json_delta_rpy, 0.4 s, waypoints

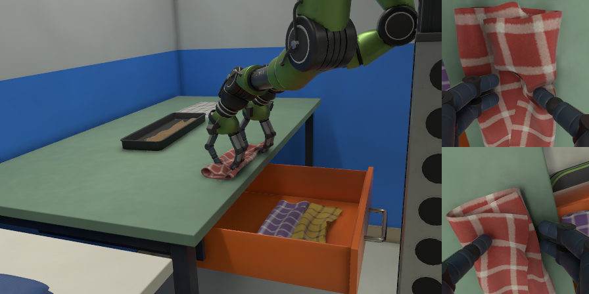R 380 -216 819, 6 -2 -100, -97 22 -6, 52, tips 0 -35 146, 12 34 146, -12 34 147. L 405 -35 819, -2 0 -100, 99 -15 -2, 37, tips 0 28 144, 12 -26 146, -12 -25 146. Base. Camera -48 1023 1204, 39 -88 -28, -92 -39 -5

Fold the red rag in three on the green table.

{"right": {"position": {"x": 0.1, "y": -0.2, "z": -0.5}, "rotation": {"roll": 0.0, "pitch": -0.1, "yaw": 0.0}, "index": {"index_x": 0.0, "index_y": -0.3, "index_z": 0.0}, "middle": {"middle_x": 0.0, "middle_y": 0.1, "middle_z": 0.4}}, "left": {"position": {"x": -5.3, "y": 1.1, "z": 0.0}, "grip": 0.41, "thumb": {"thumb_x": 0.0, "thumb_y": 6.7, "thumb_z": 1.4}, "index": {"index_x": 0.0, "index_y": -7.1, "index_z": 0.8}, "middle": {"middle_x": 0.0, "middle_y": -7.1, "middle_z": 0.8}}, "base": {"forward": 0.0, "left": -0.2, "turn_left": 0.0}}
